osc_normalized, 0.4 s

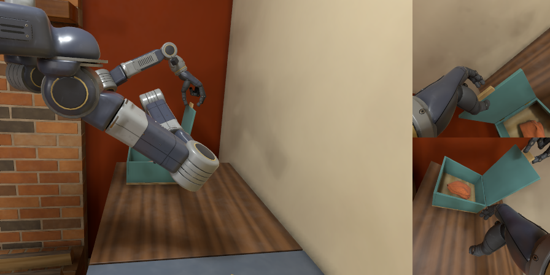R 440 8 948, 0 0 -100, 83 56 0, 80, tips 15 -1 124, 23 94 126, 6 94 125, -10 40 66, -22 39 59. L 680 148 1115, 0 0 -100, -82 57 0, 40, tips 15 -19 124, 23 -74 125, 6 -74 125, -10 -40 67, -21 -39 60. Base. Camera -106 -829 1270, 65 72 -24, 75 -65 8

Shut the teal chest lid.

[0.002, -0.003, -0.001, 0.000, 0.000, 0.000, -0.67, 0.000, 0.000, 0.000, 0.000, 0.000, 0.000, 0.000, 0.000, 0.000, 0.000, 0.000, 0.000, 0.000, 0.000, 0.000, -0.070, 0.033, 0.004, -0.026, -0.035, -0.021, 0.36, -0.001, -0.032, 0.000, 0.000, 0.032, 0.000, 0.000, 0.032, 0.000, 0.000, 0.000, 0.000, 0.000, 0.000, 0.000, 0.000, 0.000, 0.000]
